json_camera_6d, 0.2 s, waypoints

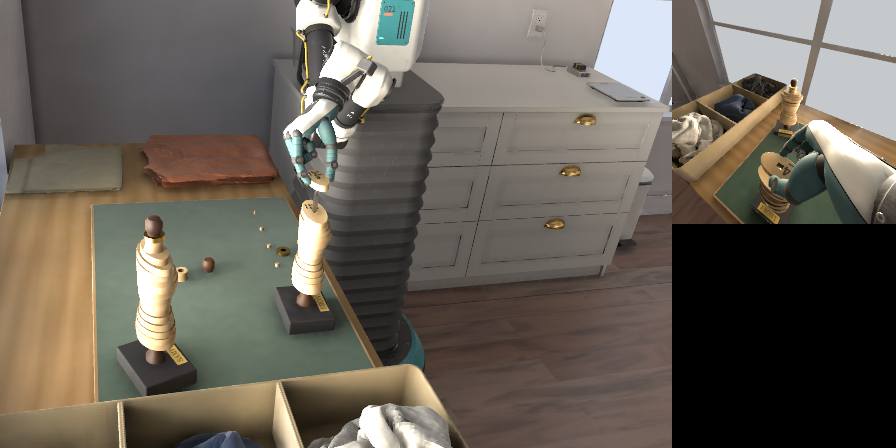R -34 -85 1226, 17 99 5, -86 17 -49, 18, tips 17 23 124, 17 67 126, 6 45 63, -10 43 56, -22 42 51. Base. Camera 822, 11 -87 -47
{"arm": {"position": [-0.034, -0.085, 1.226], "rotation": [0.487, -0.041, -0.873, -0.858, 0.167, -0.486], "gripper": 0.018, "thumb": [0.017, 0.023, 0.124], "index": [0.017, 0.067, 0.126], "middle": [0.006, 0.045, 0.063], "ring": [-0.010, 0.043, 0.056], "little": [-0.022, 0.042, 0.051]}, "base": [0.000, 0.000, 0.000]}

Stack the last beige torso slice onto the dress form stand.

{"arm": {"position": [-0.035, -0.082, 1.227], "rotation": [0.486, -0.041, -0.873, -0.858, 0.167, -0.486], "gripper": 0.003, "thumb": [0.020, 0.049, 0.116], "index": [0.019, 0.041, 0.116], "middle": [0.006, 0.045, 0.063], "ring": [-0.010, 0.044, 0.056], "little": [-0.021, 0.040, 0.052]}, "base": [0.000, 0.001, 0.000]}
